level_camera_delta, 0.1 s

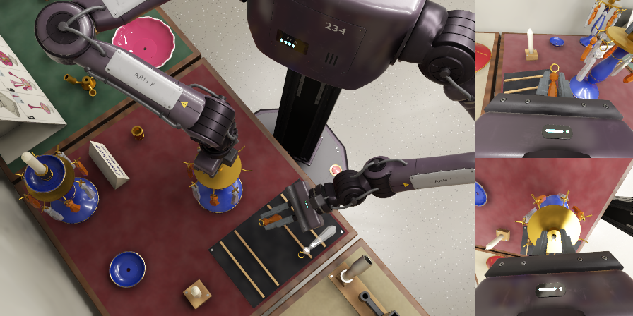R -29 1155 386, -1 100 0, 49 0 87, 25. L 93 1240 270, -87 42 -27, -34 -10 94, 17. Base. Camera 1387, 1 95 33, 100 -2 0

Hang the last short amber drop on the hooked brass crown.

R500499500500500500475 L504486529494506517483
